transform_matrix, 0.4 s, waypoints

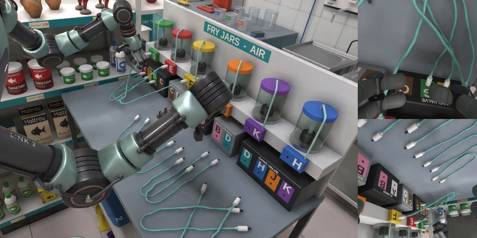R 556 -41 1071, 9 66 -75, -99 14 0, 126, tips 0 -75 146, 12 74 147, -12 74 147. L 523 427 1021, 24 8 -97, -39 92 -2, 23, tips 0 20 130, 12 -20 131, -12 -20 131. Base. Camera 295 -604 1516, 32 74 -59, 94 -34 7
right matrix: -0.101 -0.991 0.090 0.556 -0.739 0.135 0.660 -0.041 -0.666 0.001 -0.746 1.071; gripper: 0.126; thumb: 0.000 -0.075 0.146; index: 0.012 0.074 0.147; middle: -0.012 0.074 0.147
left matrix: -0.891 -0.385 0.242 0.523 -0.377 0.923 0.081 0.427 -0.254 -0.019 -0.967 1.021; gripper: 0.023; thumb: 0.000 0.020 0.130; index: 0.012 -0.020 0.131; middle: -0.012 -0.020 0.131
base: 0.000 0.000 0.000

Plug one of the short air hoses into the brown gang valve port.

right matrix: -0.102 -0.991 0.090 0.556 -0.739 0.136 0.660 -0.041 -0.666 0.001 -0.746 1.070
left matrix: -0.788 -0.537 0.301 0.486 -0.523 0.842 0.132 0.348 -0.325 -0.053 -0.944 1.000
